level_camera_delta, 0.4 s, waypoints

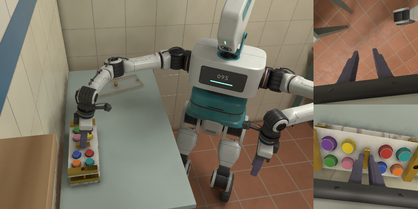R -268 930 832, -17 99 -4, 20 0 -98, 14. L 429 901 705, 0 100 0, 35 0 94, 38. Base. Camera 1014, 3 64 76, 100 -5 0

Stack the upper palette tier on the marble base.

R500523500500500500486 L500500500 B500500500
